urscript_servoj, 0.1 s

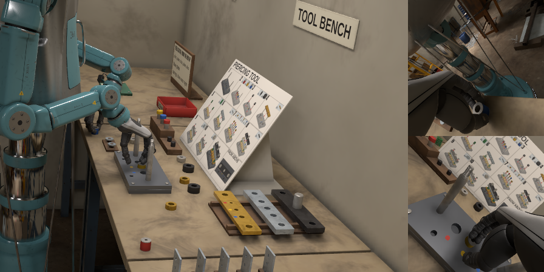R joints -6 14 -39 117 -11 -66 26, 326 -61 870, 3 2 -100, 95 30 3, 26, tips 15 26 124, 23 67 125, 7 67 125. L joints -16 45 -12 110 74 -86 -105, 178 284 841, 0 0 -100, 54 84 0, 16, tips 16 -30 124, 24 -61 125, 6 -61 125. Torso joints 430. Base. Camera 325 -1789 1520, 10 95 -31, 99 -7 12
servoj([-0.0994, 0.2361, -0.6776, 2.0408, -0.1866, -1.1526, 0.4523]) # right
rq_move(185) # right
set_thumb([0.015, 0.026, 0.124]) # right
set_index([0.023, 0.067, 0.125]) # right
set_middle([0.007, 0.067, 0.125]) # right
servoj([-0.2846, 0.7920, -0.2090, 1.9142, 1.2835, -1.5014, -1.8337]) # left
rq_move(212) # left
set_thumb([0.016, -0.030, 0.124]) # left
set_index([0.024, -0.061, 0.125]) # left
set_middle([0.006, -0.061, 0.125]) # left
set_torso([0.430])
set_base([0.000, 0.000, 0.0000])

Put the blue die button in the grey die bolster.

servoj([-0.0969, 0.2367, -0.6764, 2.0261, -0.1766, -1.1725, 0.4464]) # right
rq_move(182) # right
set_thumb([0.015, 0.025, 0.124]) # right
set_index([0.024, 0.069, 0.126]) # right
set_middle([0.007, 0.069, 0.126]) # right
servoj([-0.2864, 0.7962, -0.1972, 1.9540, 1.2909, -1.5095, -1.7863]) # left
rq_move(252) # left
set_thumb([0.016, -0.041, 0.121]) # left
set_index([0.023, -0.055, 0.123]) # left
set_middle([0.006, -0.056, 0.123]) # left
set_base([0.000, 0.000, -0.0001])
